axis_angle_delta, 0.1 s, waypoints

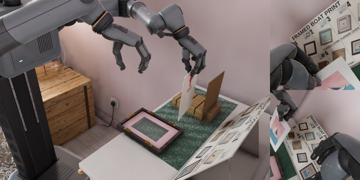R 588 -14 367, 10 7 -99, 90 41 12, 40, tips 17 19 124, 26 75 125, 6 75 125, -15 76 121. L 703 238 266, 5 1 -100, -100 6 -5, 0, tips 16 -41 124, 24 -54 125, 6 -54 124, -13 -42 57. Base. Camera 906 -543 666, -42 73 -53, 86 51 2

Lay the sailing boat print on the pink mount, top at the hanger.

right position: 0.0 0.0 0.1; rotation: -0.33 -0.10 -0.94 0.7; gripper: 4.0; thumb: 0.0 0.0 0.0; index: 0.0 0.0 0.0; middle: 0.0 0.0 0.0; ring: 0.0 0.0 0.0
left position: -3.0 -8.7 -1.0; rotation: -0.15 -0.36 0.92 2.7; thumb: 0.7 -3.7 -2.0; index: -0.2 2.1 -1.0; middle: 0.0 1.7 -0.9; ring: 0.0 0.1 0.0
base: 0.0 0.0 0.0
